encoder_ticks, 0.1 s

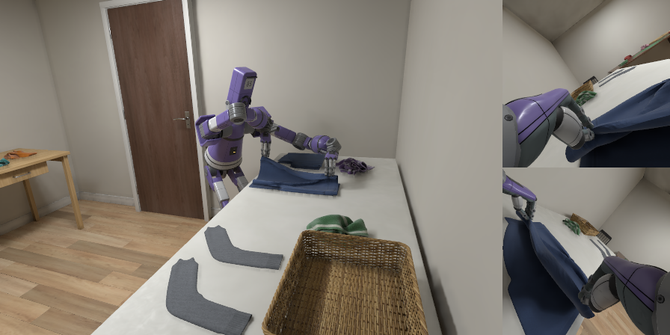R joints 150 -9 -99 116 -92 113 -31, 378 62 911, 13 -17 -98, 84 -50 20, 0, tips 14 45 122, 21 48 125, 5 50 127, -12 47 122. L joints 95 35 -37 52 104 -54 -58, 733 218 852, 33 -39 -86, -60 62 -51, 0, tips 16 -37 124, 22 -50 126, 3 -47 125, -12 -47 122. Torso joints 288. Base. Camera 1892 -884 1393, -84 46 -30, 49 87 -5
3760,1944,921,3369,1000,3328,1697,0,14,45,122,21,48,125,5,50,127,-12,47,122,3126,2448,1625,2643,3231,1429,1384,0,16,-37,124,22,-50,126,3,-47,125,-12,-47,122,288,0,0,2048

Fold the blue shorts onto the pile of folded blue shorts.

3696,1901,903,3351,967,3350,1739,0,20,77,103,18,25,112,5,35,118,-12,48,122,3111,2446,1638,2626,3249,1419,1338,0,20,-74,103,18,-24,111,5,-36,118,-12,-48,122,288,0,0,2048
